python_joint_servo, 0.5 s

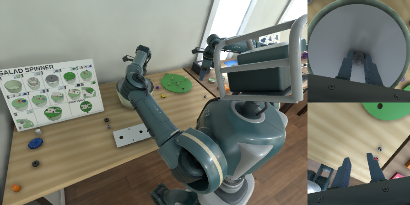R joints 144 65 -125 119 -65 94 19, 359 -292 203, 0 -1 -100, 49 -87 1, 33. L joints 105 -1 -107 50 -80 85 -108, 605 17 137, 19 10 -98, 39 -92 -2, 23. Torso joints 377. Base. Camera -19 471 695, 52 -52 -68, -65 -75 9
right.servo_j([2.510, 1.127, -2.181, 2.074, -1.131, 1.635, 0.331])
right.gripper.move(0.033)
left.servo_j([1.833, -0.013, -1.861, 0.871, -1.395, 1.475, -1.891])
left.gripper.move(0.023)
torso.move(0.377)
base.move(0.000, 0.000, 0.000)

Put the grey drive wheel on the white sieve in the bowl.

left.servo_j([1.811, -0.018, -1.870, 0.873, -1.407, 1.458, -1.881])
left.gripper.move(0.000)
